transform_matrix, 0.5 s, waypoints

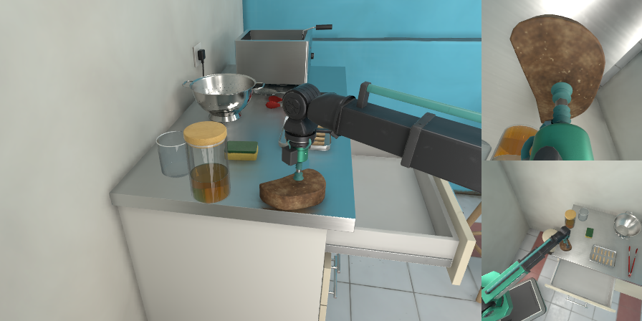R 737 205 964, 0 0 -100, -100 -3 0, 40. Camera 178 695 1440, 75 -44 -50, -53 -85 -4
matrix: 0.029 -1.000 0.002 0.737 -1.000 -0.029 0.002 0.205 -0.002 -0.002 -1.000 0.964; gripper: 0.040

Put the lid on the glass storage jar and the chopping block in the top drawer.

matrix: 0.029 -1.000 0.002 0.738 -1.000 -0.029 0.002 0.208 -0.002 -0.002 -1.000 0.951; gripper: 0.000
